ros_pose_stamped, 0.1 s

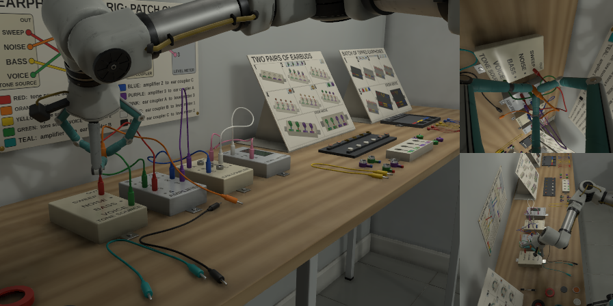R 735 -181 100, 44 -38 -82, 62 -53 58, 10, tips 0 -15 165, 9 4 166, -8 4 166. Base. Camera 67 282 318, 62 -75 -25, -77 -64 0
pose: {position: {x: 0.7348, y: -0.1809, z: 0.1001}, orientation: {x: 0.866, y: 0.397, z: 0.125, w: 0.277}}
gripper: {position: 0.0095}
thumb: {thumb_x: 0.0000, thumb_y: -0.0148, thumb_z: 0.1652}
index: {index_x: 0.0087, index_y: 0.0037, index_z: 0.1656}
middle: {middle_x: -0.0084, middle_y: 0.0037, middle_z: 0.1657}
base: {forward: 0.0000, left: 0.0000, turn_left: 0.000}

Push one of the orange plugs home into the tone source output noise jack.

pose: {position: {x: 0.7455, y: -0.1874, z: 0.0644}, orientation: {x: 0.862, y: 0.400, z: 0.131, w: 0.281}}
gripper: {position: 0.0000}
thumb: {thumb_x: 0.0000, thumb_y: -0.0066, thumb_z: 0.1609}
index: {index_x: -0.0031, index_y: -0.0023, index_z: 0.1590}
middle: {middle_x: 0.0026, middle_y: -0.0018, middle_z: 0.1595}
